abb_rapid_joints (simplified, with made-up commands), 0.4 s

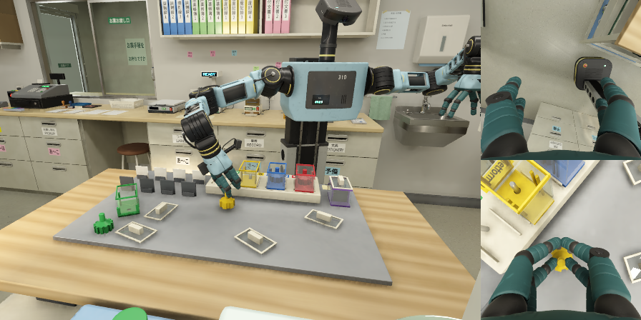R joints 32 73 -33 81 101 -96 -19, 413 -429 923, -15 41 -90, 94 34 0, 0, tips 19 -6 131, 19 7 131, -19 13 132, -19 -13 132. L joints 117 102 -89 125 -78 116 -65, 301 419 1110, 0 0 -100, 0 -100 0, 112, tips 19 66 131, 19 -66 131, -19 -66 131, -19 66 131. Torso joints 719. Base. Camera 1158 -514 1281, -93 14 -34, 15 99 0
T_ROB_R: MoveAbsJ [32.1,73.5,-33.3,81.2,100.6,-96.0,-18.9], v10, fine, tool0;
T_ROB_R: g_MoveTo 0.0;
T_ROB_R: Set_thumb [18.6,-6.2,130.6];
T_ROB_R: Set_index [18.6,7.0,130.5];
T_ROB_R: Set_middle [-18.6,13.3,131.8];
T_ROB_R: Set_ring [-18.6,-12.5,132.0];
T_ROB_L: MoveAbsJ [116.9,102.4,-88.8,124.9,-78.2,115.7,-64.7], v10, fine, tool0;
T_ROB_L: g_MoveTo 111.7;
T_ROB_L: Set_thumb [18.6,66.1,131.0];
T_ROB_L: Set_index [18.6,-66.1,131.0];
T_ROB_L: Set_middle [-18.6,-66.1,131.0];
T_ROB_L: Set_ring [-18.6,66.1,131.0];
Set_torso [719.0];
Set_base [0.0,0.0,0.0];

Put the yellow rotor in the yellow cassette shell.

T_ROB_R: MoveAbsJ [35.8,78.6,-29.2,87.6,105.9,-102.5,-11.8], v200, fine, tool0;
T_ROB_R: Set_thumb [18.6,-4.3,129.9];
T_ROB_R: Set_index [18.6,4.0,129.2];
T_ROB_R: Set_middle [-18.6,6.0,129.4];
T_ROB_R: Set_ring [-18.6,-5.0,129.5];
T_ROB_L: MoveAbsJ [117.0,102.5,-88.8,125.0,-78.2,115.7,-64.7], v10, fine, tool0;
Set_base [-0.2,-0.1,0.0];
